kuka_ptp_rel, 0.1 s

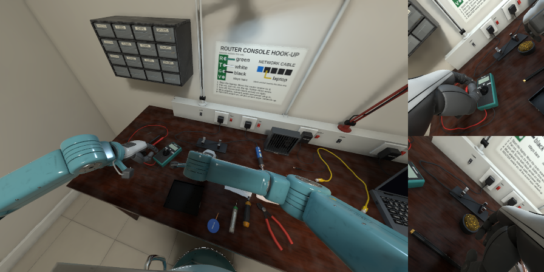R joints 55 5 -77 98 10 -107 93, 453 13 825, 0 0 -100, 94 -34 0, 12, tips 17 28 107, 18 66 108, 6 44 75. L joints 29 60 -33 138 37 -78 47, 417 243 903, 0 -1 -100, -98 18 0, 0, tips 33 -78 95, 29 -110 122, 5 -40 64. Torso joints 288. Base. Head 3 47. Camera 156 7 1343, 68 4 -73, 6 -100 0

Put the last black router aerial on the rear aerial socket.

R: PTP_REL {A1 0.02, A2 -0.03, A3 0.02, A4 -0.13, A5 0.03, A6 0.09, A7 -0.04}
R: GRIP(11.6)
L: PTP_REL {A1 0.05, A2 -0.06, A3 -0.03, A4 -0.13, A5 0.03, A6 0.03, A7 -0.08}
SET_base({forward 1.1, left 9.8, turn_left 0.63})
